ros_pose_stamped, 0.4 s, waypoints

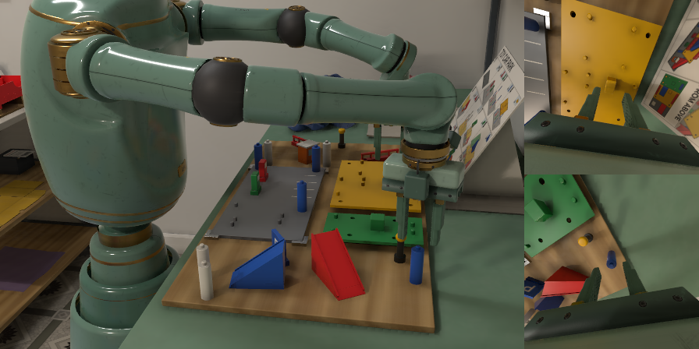R 632 -324 901, 0 0 -100, 93 -36 0, 40. L 609 36 899, 0 0 -100, 100 -7 0, 40. Base. Camera 523 -1142 1338, -15 91 -38, 99 15 -4
right_pose: {position: {x: 0.6322, y: -0.3239, z: 0.9010}, orientation: {x: 0.823, y: 0.568, z: -0.002, w: 0.001}}
right_gripper: {position: 0.0398}
left_pose: {position: {x: 0.6089, y: 0.0362, z: 0.8990}, orientation: {x: -0.733, y: -0.681, z: -0.002, w: 0.000}}
left_gripper: {position: 0.0399}
base: {forward: 0.0000, left: 0.0000, turn_left: 0.000}

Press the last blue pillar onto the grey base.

right_pose: {position: {x: 0.6316, y: -0.3230, z: 0.8709}, orientation: {x: 0.823, y: 0.568, z: -0.002, w: 0.002}}
left_pose: {position: {x: 0.6089, y: 0.0363, z: 0.8989}, orientation: {x: -0.733, y: -0.681, z: -0.002, w: 0.000}}
base: {forward: 0.0000, left: 0.0001, turn_left: 0.000}
